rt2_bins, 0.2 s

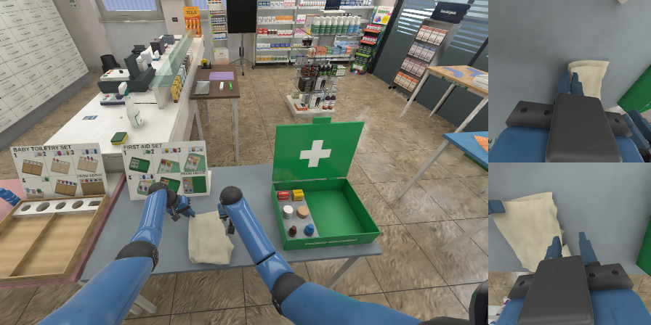R 581 17 897, 27 6 -96, 17 -99 -1, 36. L 649 204 825, 6 -41 -91, 13 -90 42, 5. Base. Camera 113 -7 1648, 73 -6 -68, -8 -100 0

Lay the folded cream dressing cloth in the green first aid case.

0 145 148 112 130 113 130 158 128 128 128 128 128 128 255 128 128 128
